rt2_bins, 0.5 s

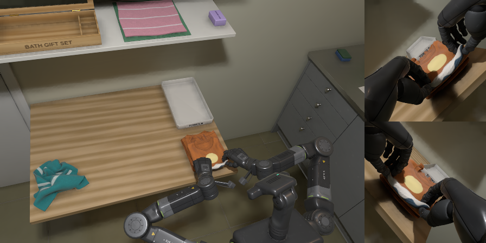R 512 -30 69, 35 11 -93, 88 30 37, 4, tips 16 41 122, 21 59 125, 4 60 125, -13 55 121, -28 57 109. L 514 90 68, 35 -13 -93, -87 33 -37, 0, tips 16 -43 122, 21 -59 125, 4 -58 124, -12 -56 122, -28 -57 110. Base. Camera -48 537 1244, 56 -30 -77, -36 -93 9

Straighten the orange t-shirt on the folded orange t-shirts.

0 126 128 128 128 128 128 255 128 128 128 128 128 128 128 128 128 128 128 128 128 128 128 127 128 128 128 128 128 255 128 128 128 128 128 128 128 128 128 128 128 128 128 128 128 128 128 128
